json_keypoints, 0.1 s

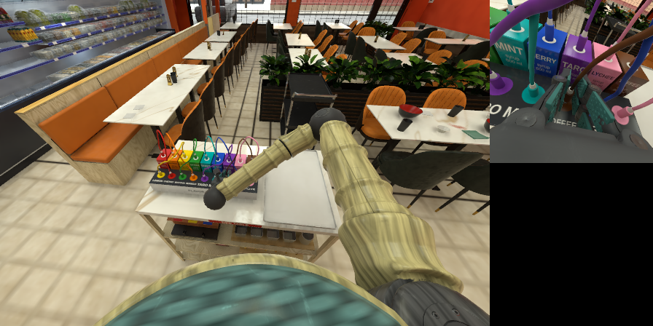R 702 -35 1015, 85 -27 -45, -30 -95 0, 14. Base. Head -11 46. Camera 129 -16 1688, 68 -14 -72, -19 -98 0
{"arm": {"points": [599.5, -2.8, 1068.7, 706.7, -18.8, 1014.6, 696.5, -51.2, 1014.5]}, "base": [0.0, 0.0, 0.000], "head": [-0.196, 0.801]}

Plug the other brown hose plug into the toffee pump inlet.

{"arm": {"points": [599.7, -3.2, 1060.6, 704.9, -25.7, 1006.4, 698.8, -44.8, 1006.4]}}
